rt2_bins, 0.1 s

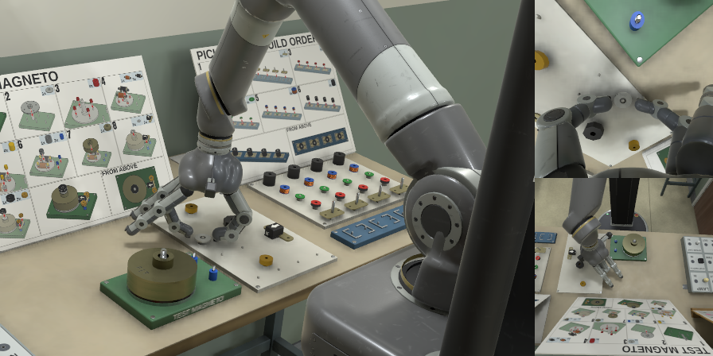R 638 -121 11, 2 3 -100, 71 71 4, 34, tips 0 -30 158, 30 125 157, 0 27 160, -30 125 157. Camera -412 871 778, 62 -68 -40, -70 -71 11

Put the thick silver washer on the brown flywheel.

0 128 128 128 128 128 128 209 128 132 128 128 128 128 128 125 128 128 128 128
